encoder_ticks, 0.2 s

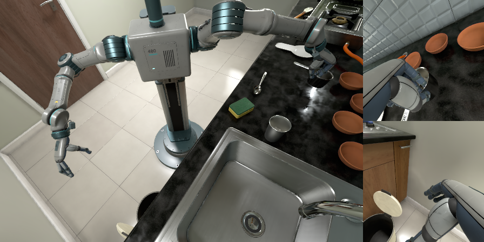R joints 131 112 43 115 54 52 -145, 493 -416 856, 20 39 -90, 89 -45 0, 93, tips 15 -10 122, 21 104 119, 4 105 123, -13 106 119, -29 101 98. L joints 128 -2 -82 114 -114 46 133, 284 647 997, 0 -2 -100, -16 -99 2, 0, tips 14 -42 121, 22 -59 122, 3 -53 122, -8 -29 64, -17 -31 56. Torso joints 759. Camera 821 68 1534, -58 -2 -81, 9 99 -9
3539,3319,2534,3358,2661,2641,393,93,15,-10,122,21,104,119,4,105,123,-13,106,119,-29,101,98,3500,2027,1114,3341,751,2567,3558,0,14,-42,121,22,-59,122,3,-53,122,-8,-29,64,-17,-31,56,759

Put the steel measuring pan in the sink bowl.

3539,3319,2534,3358,2661,2641,393,93,15,-11,122,21,104,119,4,105,123,-13,105,119,-29,101,99,3503,2019,1112,3340,737,2577,3556,0,17,-66,108,21,-47,118,5,-39,114,-8,-29,62,-16,-31,57,759
